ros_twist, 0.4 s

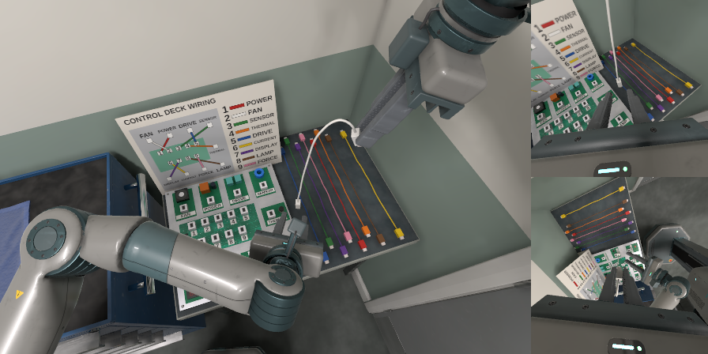R 587 -371 474, 5 25 -97, -97 23 1, 15. L 558 -270 199, 69 -19 -69, -26 -96 0, 36. Base. Camera 335 -225 805, 49 2 -87, -4 -100 -5

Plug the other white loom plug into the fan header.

right_twist: {linear: {x: 0.000, y: 0.000, z: 0.000}, angular: {x: 0.00, y: 0.00, z: 0.00}}
right_gripper: {position: 0.000}
left_twist: {linear: {x: 0.035, y: -0.013, z: -0.014}, angular: {x: 0.00, y: 0.00, z: 0.00}}
left_gripper: {position: 0.036}
cmd_vel: {linear: {x: 0.000, y: 0.000}, angular: {z: 0.000}}
